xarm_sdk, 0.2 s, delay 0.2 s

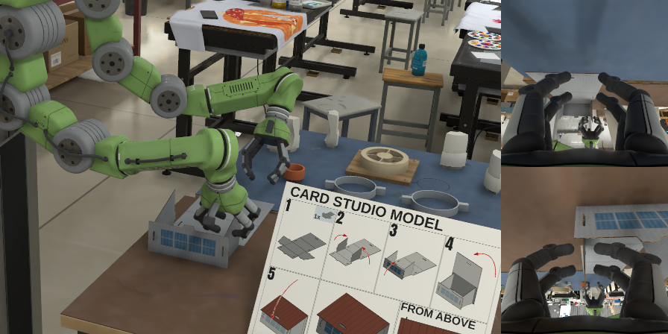R 517 -172 82, 6 47 -88, -99 13 0, 26, tips 18 -21 131, 18 21 131, -18 21 131, -18 -21 131. L 523 191 55, -8 -61 -79, 99 -13 0, 40, tips 18 28 147, 18 -28 147, -18 -28 147, -18 28 147. Base. Camera 817 -1746 897, -15 91 -39, 98 19 7
right.set_servo_cartesian([516.9, -171.7, 82.1, 179.8, 28.0, -97.6])
right.set_gripper_position(172)
right.move_thumb(18.3, -20.9, 131.1)
right.move_index(18.4, 20.6, 131.0)
right.move_middle(-18.4, 21.2, 130.9)
right.move_ring(-18.4, -21.2, 130.8)
left.set_servo_cartesian([522.6, 191.2, 55.0, -179.9, 37.9, 82.5])
left.set_gripper_position(267)
left.move_thumb(18.4, 27.6, 146.8)
left.move_index(18.4, -28.0, 146.7)
left.move_middle(-18.4, -28.0, 146.8)
left.move_ring(-18.4, 28.0, 146.8)
base.move(0.0, 0.0, 0.0)

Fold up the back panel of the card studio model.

right.set_servo_cartesian([518.1, -159.8, 60.0, 179.9, 28.1, -97.6])
right.set_gripper_position(89)
right.move_thumb(18.3, -14.9, 131.1)
right.move_index(18.4, 13.5, 130.9)
right.move_middle(-18.4, 14.0, 130.9)
right.move_ring(-18.4, -14.0, 130.8)
left.set_servo_cartesian([522.7, 191.2, 55.0, -179.9, 37.9, 82.5])
left.set_gripper_position(268)
left.move_thumb(18.4, 27.4, 146.8)
left.move_index(18.4, -27.3, 146.7)
left.move_middle(-18.4, -27.4, 146.7)
left.move_ring(-18.4, 27.4, 146.7)
base.move(-0.1, 0.1, 0.0)
